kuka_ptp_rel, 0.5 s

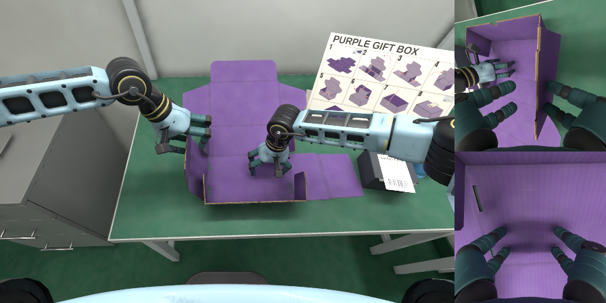R joints 72 33 -103 89 -104 65 149, 463 -124 17, 0 4 -100, -1 100 4, 71, tips 19 -44 129, 19 43 129, -19 43 129, -19 -42 129. L joints 89 49 -100 111 -81 58 148, 438 80 182, 1 -43 -90, -1 90 -43, 38, tips 19 27 112, 19 -26 111, -19 -27 111, -19 27 111. Torso joints 754. Base. Head 0 57. Camera 121 2 641, 54 0 -84, 0 -100 0

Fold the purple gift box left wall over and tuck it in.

R: PTP_REL {A1 0.01, A2 -0.07, A3 0.00, A4 -0.05, A5 0.01, A6 0.03, A7 0.02}
R: GRIP(66.6)
R: SET_thumb({thumb_x 0.1, thumb_y 1.1, thumb_z -0.7})
R: SET_ring({ring_x 0.0, ring_y -1.2, ring_z 0.7})
L: PTP_REL {A1 -3.56, A2 -9.71, A3 1.48, A4 -3.84, A5 -2.66, A6 -6.53, A7 6.29}
L: GRIP(37.5)
